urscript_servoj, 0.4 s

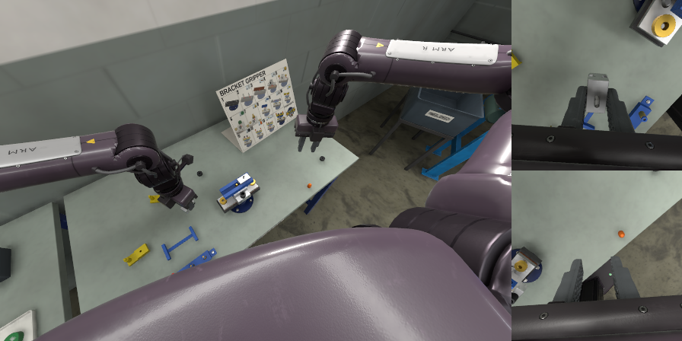R joints 123 61 -123 113 -81 13 -22, 433 -300 231, -1 0 -100, -34 -94 0, 33. L joints 101 38 -114 118 -71 0 -58, 393 134 141, 0 0 -100, -72 -70 0, 23. Torso joints 799. Base. Camera 123 -21 677, 52 -16 -84, -30 -96 0
servoj([2.1445, 1.0705, -2.1509, 1.9786, -1.4052, 0.2183, -0.3794]) # right
rq_move(178) # right
servoj([1.7628, 0.6594, -1.9879, 2.0576, -1.2360, -0.0030, -1.0053]) # left
rq_move(201) # left
set_torso([0.799])
set_base([0.000, 0.000, 0.0000])

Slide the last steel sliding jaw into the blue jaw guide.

servoj([2.1423, 1.0705, -2.1513, 1.9792, -1.4033, 0.2166, -0.3787]) # right
servoj([1.8712, 0.4186, -1.9637, 2.0254, -1.2073, 0.1347, -1.1672]) # left
rq_move(255) # left
set_torso([0.800])
